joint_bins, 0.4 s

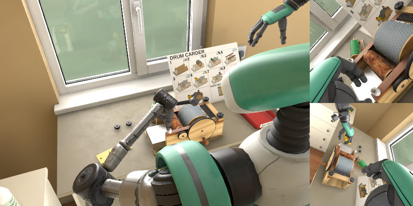R joints 92 53 -40 69 104 -113 -45, 477 -335 1281, -1 1 -100, 28 96 1, 96, tips 15 -12 123, 21 106 124, 4 106 125, -13 107 122, -28 104 102. L joints 52 39 -51 119 38 -86 45, 476 81 1005, 1 1 -100, -97 26 0, 30, tips 15 -24 125, 23 -69 126, 6 -69 126, -10 -40 66, -21 -39 60. Torso joints 314. Base. Camera -215 330 1655, 77 -23 -59, -32 -95 -5

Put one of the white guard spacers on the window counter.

128 128 128 128 128 128 128 255 128 128 128 128 128 128 128 128 128 128 128 128 128 128 128 124 125 123 127 120 131 132 81 128 128 128 128 128 128 128 128 128 128 128 128 128 128 128 128 128 128 128
